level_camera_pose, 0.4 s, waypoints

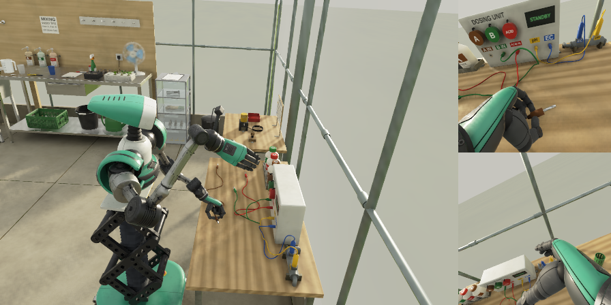R 76 528 1034, 30 57 77, 87 16 -46, 96, tips 15 -12 123, 21 106 124, 4 106 125, -13 107 122, -28 104 102. L -18 1073 1318, 9 91 -40, -95 -3 -30, 1, tips 18 -35 105, 18 -58 107, 7 -44 64, -10 -41 57, -22 -41 52. Base. Camera 1111, 2 45 89, 100 -5 0
R519632509530557577587516454096t500500500i500500500m500500500r500500500l500500500 L495768580509591460405497470001t500500500i500500500m500500500r500500500l500500500 B500500500

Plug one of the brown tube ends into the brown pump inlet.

L517766604526590465432491427000t504476484i506523483m500499498r499499499
